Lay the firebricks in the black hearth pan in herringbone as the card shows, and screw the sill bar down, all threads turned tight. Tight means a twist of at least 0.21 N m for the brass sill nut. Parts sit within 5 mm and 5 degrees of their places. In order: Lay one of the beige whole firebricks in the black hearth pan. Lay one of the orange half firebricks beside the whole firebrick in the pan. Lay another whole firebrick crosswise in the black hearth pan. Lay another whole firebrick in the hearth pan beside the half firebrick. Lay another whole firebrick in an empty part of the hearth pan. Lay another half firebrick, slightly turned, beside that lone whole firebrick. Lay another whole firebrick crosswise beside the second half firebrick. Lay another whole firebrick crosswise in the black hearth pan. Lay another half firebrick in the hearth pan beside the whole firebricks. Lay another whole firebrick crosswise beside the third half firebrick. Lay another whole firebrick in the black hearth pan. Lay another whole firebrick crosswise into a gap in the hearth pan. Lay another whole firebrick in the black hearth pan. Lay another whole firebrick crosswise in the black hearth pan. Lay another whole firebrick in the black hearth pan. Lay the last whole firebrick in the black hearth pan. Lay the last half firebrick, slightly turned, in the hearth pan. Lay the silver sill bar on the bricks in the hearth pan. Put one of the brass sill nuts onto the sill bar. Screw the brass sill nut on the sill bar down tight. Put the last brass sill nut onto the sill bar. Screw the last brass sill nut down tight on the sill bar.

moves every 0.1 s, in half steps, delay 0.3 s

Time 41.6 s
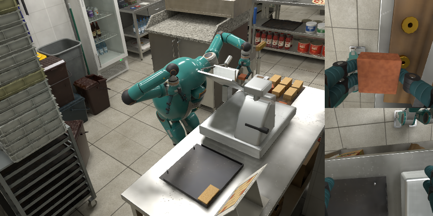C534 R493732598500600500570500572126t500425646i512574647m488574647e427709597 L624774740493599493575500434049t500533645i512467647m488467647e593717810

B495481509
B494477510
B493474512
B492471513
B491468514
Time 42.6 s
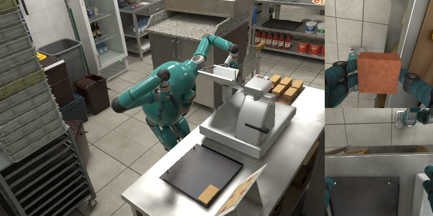C534 R478732583500600500563500577126t500425646i512574647m488574647e414709576 L598774735494599492580500441049t500533645i512467647m488467647e561717803

B491463517
B490464516
B490466515
B491468514
B492471514
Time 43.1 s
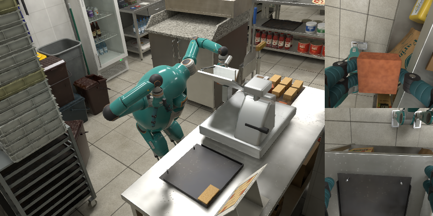C534 R469732569500600501558500581126t500425646i512574647m488574647e404709559 L578774729494599492584500446049t500533645i512467647m488467647e537717795

B493474512
B494477510
B495481509
B496485507
B497489505
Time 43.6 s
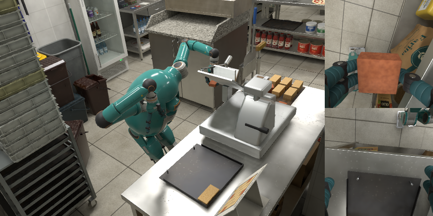C534 R462732559500600501554500584126t500425646i512574647m488574647e398709546 L563774724495599491587500450049t500533645i512467647m488467647e519717788

B498494503
B499497501
Lt500475493i500521495m500521495 B500498500
B500496500
B500493500
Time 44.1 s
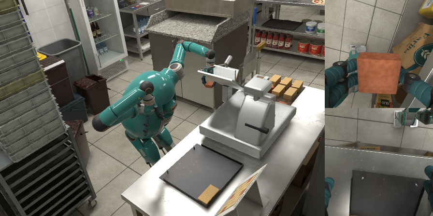C534 R460732556500600501553500585126t500425646i512574647m488574647e396709541 L558774723495599491588500452049t500533645i512467647m488467647e513717785

B500490500
B500487500
B500484500
B499481501
B499479501
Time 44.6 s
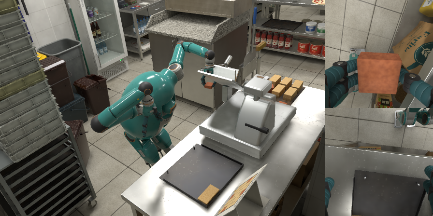C534 R458732552500600500553500585126t500425646i512574647m488574647e394709537 L556774719495599491587500452049t500533645i512467647m488467647e511717781

B500477500
B500475500
B500473500
B499470500
B499469500
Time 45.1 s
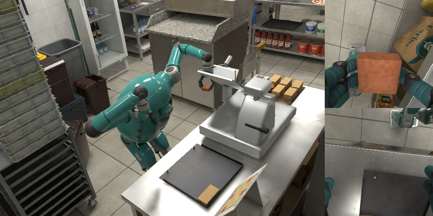C534 R451732542500600500553500585126t500425646i512574647m488574647e388709527 L549774709495599491588500452049t500533645i512467647m488467647e504717771

B499467501
B500466501
B500464500
B499463500
B499463501
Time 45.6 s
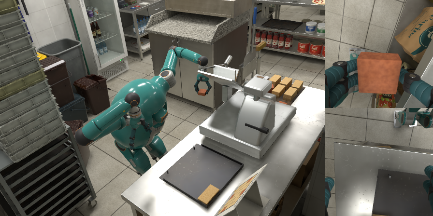C534 R442732528500600500552500585126t500425646i512574647m488574647e378709512 L540774695495599491588500452049t500533645i512467647m488467647e494717757

B499462501
B499461500
B500461500
B500461500
B499461501
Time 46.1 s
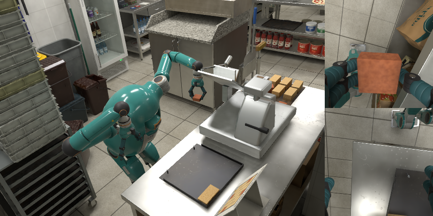C534 R431732510500600500552500585126t500425646i512574647m488574647e367709495 L528774677495599491588500452049t500533645i512467647m488467647e483717739

B499461501
B499462500
B499463500
B500464500
B500465501
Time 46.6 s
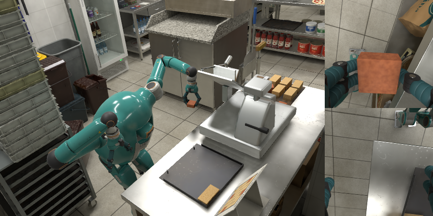C534 R419732492500600500552500585126t500425646i512574647m488574647e356709476 L517774659495599491588500452049t500533645i512467647m488467647e471717721

B499467501
B499468500
B500470500
B500471500
B500474500
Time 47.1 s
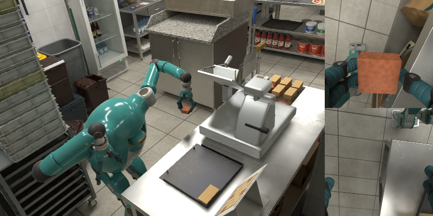C534 R409732475500600500552500585126t500425646i512574647m488574647e346709460 L506774643495599491588500452049t500533645i512467647m488467647e461717705

B499476500
B499478501
B500481501
B500483500
B500486500
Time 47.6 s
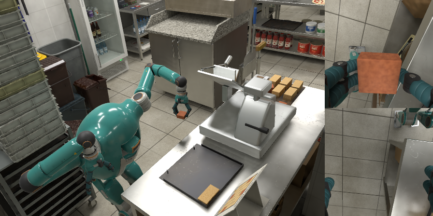C534 R402732463500600500552500585126t500425646i512574647m488574647e339709448 L499774631495599491588500452049t500533645i512467647m488467647e453717693

B500489500
B500492500
B500494500
hold
hold
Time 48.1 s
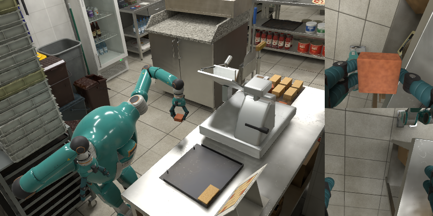C534 R398732457500600501552500585126t500425646i512574647m488574647e335709442 L495774625495599491588500452049t500533645i512467647m488467647e449717687

hold
L507496480
L513492455500502500500
L523490425500504500500
L532488404500504500500
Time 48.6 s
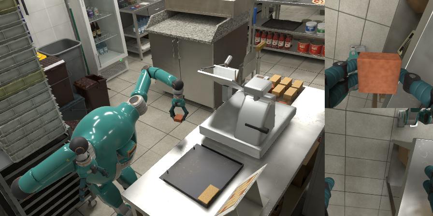C534 R398732457500600500552500585126t500425646i512574647m488574647e335709441 L495774623495599491588500452049t500533645i512467647m488467647e451716686

L535486390500504500500
L533486384500506498500
L531488382498506498500
L531488380498506500500
L531490382498506500500e586486397
